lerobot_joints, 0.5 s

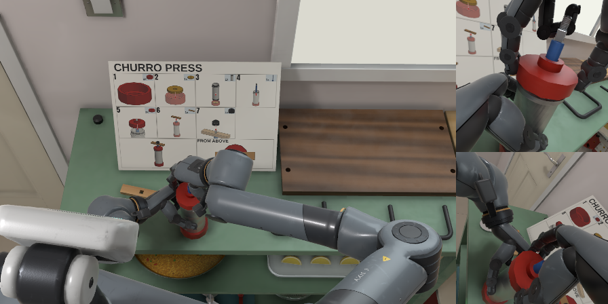R joints 64 46 -87 115 49 -40 29, 470 60 169, 0 0 -100, 40 92 0, 61, tips 17 8 124, 27 86 125, 6 87 124, -13 42 57. L joints -11 24 -29 109 38 -30 38, 471 53 76, 4 -78 -62, -100 -5 0, 46, tips 17 -15 123, 26 -76 125, 6 -80 125, -14 -43 56. Torso joints 777. Base. Camera -59 -193 1223, 52 17 -84, 31 -95 0
{"right_j1.pos": 63.5, "right_j2.pos": 45.9, "right_j3.pos": -86.7, "right_j4.pos": 114.7, "right_j5.pos": 49.2, "right_j6.pos": -39.7, "right_j7.pos": 28.6, "right_grip.pos": 64, "right_thumb_x.pos": 16.9, "right_thumb_y.pos": 8.3, "right_thumb_z.pos": 123.7, "right_index_x.pos": 27.1, "right_index_y.pos": 85.7, "right_index_z.pos": 124.6, "right_middle_x.pos": 5.6, "right_middle_y.pos": 86.7, "right_middle_z.pos": 124.4, "right_ring_x.pos": -13.5, "right_ring_y.pos": 42.1, "right_ring_z.pos": 56.8, "left_j1.pos": -11.3, "left_j2.pos": 23.9, "left_j3.pos": -29.3, "left_j4.pos": 109.3, "left_j5.pos": 38.4, "left_j6.pos": -29.7, "left_j7.pos": 37.6, "left_grip.pos": 48, "left_thumb_x.pos": 17.0, "left_thumb_y.pos": -15.3, "left_thumb_z.pos": 123.5, "left_index_x.pos": 26.2, "left_index_y.pos": -75.6, "left_index_z.pos": 124.6, "left_middle_x.pos": 5.6, "left_middle_y.pos": -80.2, "left_middle_z.pos": 124.8, "left_ring_x.pos": -13.6, "left_ring_y.pos": -42.8, "left_ring_z.pos": 56.2, "t1.pos": 777.3, "forward.pos": 0.0, "left.pos": 0.0, "turn_left.pos": 0.0}

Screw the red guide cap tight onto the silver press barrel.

{"right_j1.pos": 49.8, "right_j2.pos": 36.6, "right_j3.pos": -79.7, "right_j4.pos": 116.0, "right_j5.pos": 18.5, "right_j6.pos": -71.1, "right_j7.pos": 73.2, "right_grip.pos": 48, "right_thumb_x.pos": 18.4, "right_thumb_y.pos": 35.6, "right_thumb_z.pos": 119.8, "right_index_x.pos": 26.1, "right_index_y.pos": 72.7, "right_index_z.pos": 123.7, "right_middle_x.pos": 5.6, "right_middle_y.pos": 70.9, "right_middle_z.pos": 121.5, "right_ring_x.pos": -13.4, "right_ring_y.pos": 42.2, "right_ring_z.pos": 56.8, "left_j1.pos": -11.3, "left_j2.pos": 23.9, "left_j3.pos": -29.3, "left_j4.pos": 109.3, "left_j5.pos": 38.4, "left_j6.pos": -29.7, "left_j7.pos": 37.7, "left_grip.pos": 33, "left_thumb_x.pos": 18.1, "left_thumb_y.pos": -36.4, "left_thumb_z.pos": 119.5, "left_index_x.pos": 27.1, "left_index_y.pos": -66.1, "left_index_z.pos": 123.2, "left_middle_x.pos": 3.6, "left_middle_y.pos": -66.2, "left_middle_z.pos": 121.8, "left_ring_x.pos": -13.3, "left_ring_y.pos": -42.1, "left_ring_z.pos": 56.8, "t1.pos": 777.4, "forward.pos": 0.0, "left.pos": 0.0, "turn_left.pos": 0.0}
